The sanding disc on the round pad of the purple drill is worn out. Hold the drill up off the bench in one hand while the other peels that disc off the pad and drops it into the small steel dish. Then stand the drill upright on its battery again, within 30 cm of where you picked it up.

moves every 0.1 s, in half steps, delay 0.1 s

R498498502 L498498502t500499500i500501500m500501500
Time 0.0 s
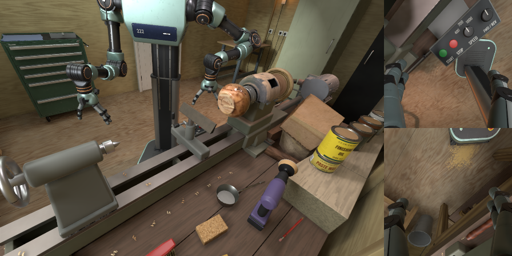C537 R388627428500600500599500490126t500425646i512574647m488574647e396587504 L530616467500600500401500511126t500575645i512426647m488426647e586542520

L494494499500500502500t500491500i500509500m500509500
L483490498501502506500t500488500i500512500m500512500
L470478493505504513500t500489500i500511500m500511500
L454466486507504521500t500494501i500504501m500504501
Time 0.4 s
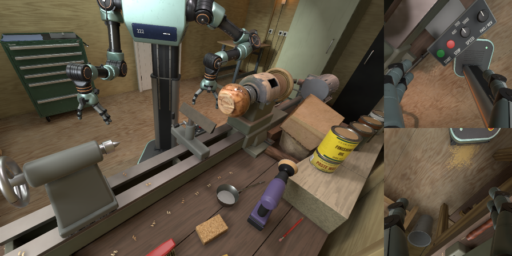C537 R388627428500600500599500490126t500425646i512574647m488574647e395587504 L527615466496600501401496512112t500565646i512436647m488436647e586543520

L445452475508508527500t500502500i500502500m500502500
L438438469509510531500t500501500
L442424460507514531500t500499499
L449416456507516529500t500491501i500506501m500506501
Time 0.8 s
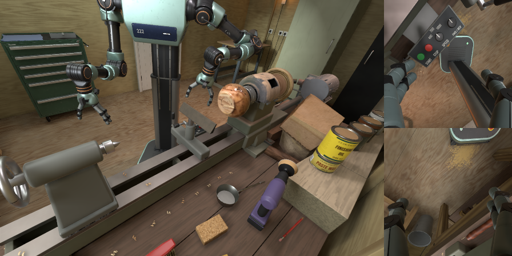C537 R388627428500600500599500490126t500425646i512574647m488574647e395587504 L515604460477597508404476517107t500564646i512440647m488440647e586545512

L465412455505518523500t500480501i500515501m500515501
L477404452503518522500t500496500i500502500m500502500
L491406453500516516500t500506499i500495499m500495499
L501404451497514513500
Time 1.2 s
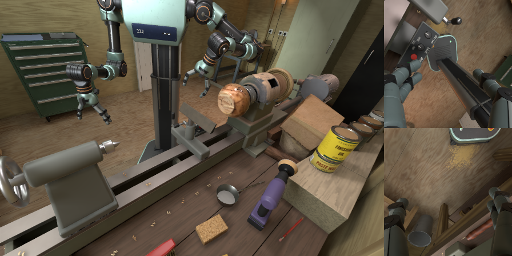C537 R388627428500600500599500490126t500425646i512574647m488574647e396587504 L509585450463592514413460528088t500552647i512447648m488447648e585548499

L510402453496512511500t500507499
L517402455496510511500
L521402456494508510500
L523402458494506510500i500499500m500499500
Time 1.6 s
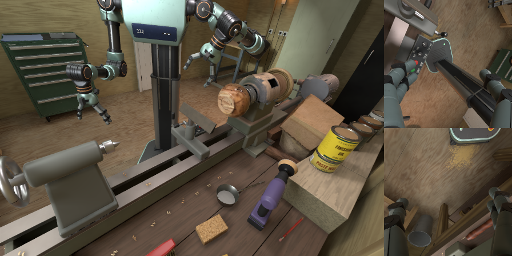C537 R388627428500600500599500490126t500425646i512574647m488574647e396587504 L511564439457589515419454537104t500561646i512441647m488441647e586541487

L526402461492504510500
L527402467492504510500
L527408473492504510500
L522422479492502510500
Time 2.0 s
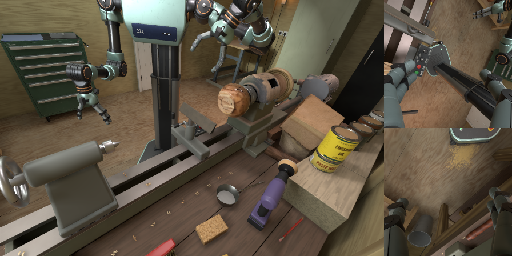C537 R388627428500600500599500490126t500425646i512574647m488574647e396587504 L517543431451586512424451542105t500562646i512440647m488440647e587533480

L519440483494500508500
L512458491497500505500
L505476497498500502500
hold
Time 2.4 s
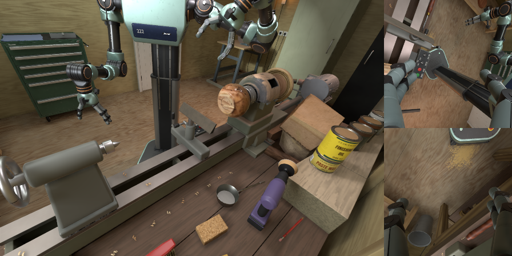C537 R388627428500600500599500490126t500425646i512574647m488574647e396587504 L521532428447584509427449545105t500562646i512440647m488440647e587530476

L498498502500500500500
hold
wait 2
L497498505
L497498507
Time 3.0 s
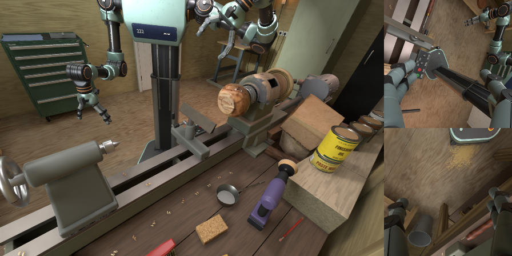C537 R388627428500600500599500490126t500425646i512574647m488574647e396587504 L521531427446584509427449545105t500562646i512440647m488440647e586530475

L497498507
hold
hold
hold
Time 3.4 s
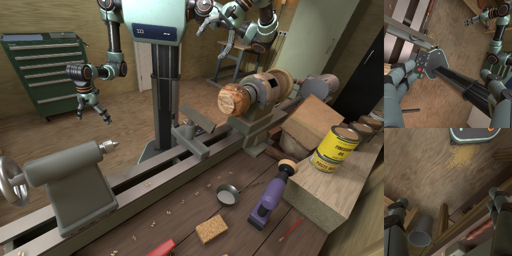C537 R388627428500600500599500490126t500425646i512574647m488574647e396587504 L521531428446584509427449545105t500562646i512440647m488440647e587529476

hold
L500500500500500502500
L503502497500498502500
L509506494503496503500
L514510491503496505500
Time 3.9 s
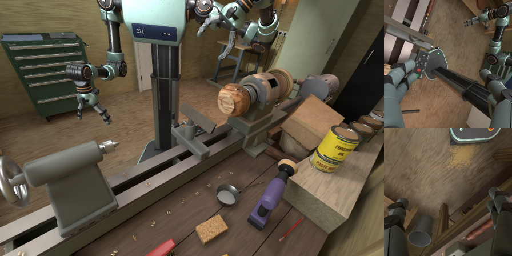C537 R388627428500600500599500490126t500425646i512574647m488574647e395587504 L521532427445583509427448544105t500562646i512440647m488440647e587529476

L519514485504494507500
L524518480504492507500
L530520477501490506500
L535522472501488506500
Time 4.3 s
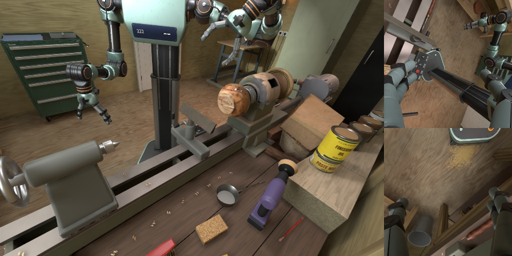C537 R388627428500600500599500490126t500425646i512574647m488574647e395587504 L526535423441580509428442539105t500562646i512440647m488440647e590525482

L543526466499484504500
L552528459496484501500
L562528455493482497500e508442519
L567530450490482494500e504428518
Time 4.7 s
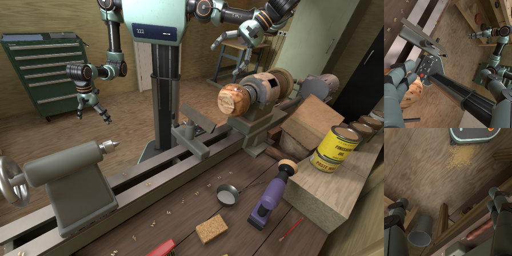C537 R388627428500600500599500490126t500425646i512574647m488574647e395587504 L536541414438578501426441532105t500562646i512440647m488440647e593514488

Re500498498 L578532447487482489500e500416510
L584528444484484483500
R498500502 L589526441481486478500
L591518438479490472500
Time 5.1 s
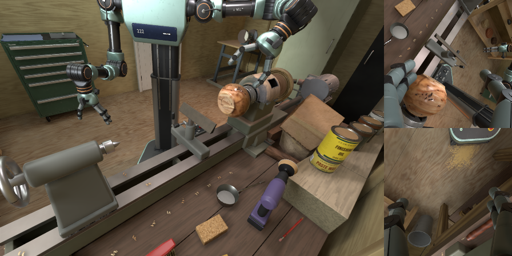C537 R388627428500600500599500490126t500425646i512574647m488574647e395587504 L554548402446583486417451527105t500562646i512440647m488440647e593498489

L592516436478492468500
L593508430477496462500
L584502428477502460500
L575496425476506456500
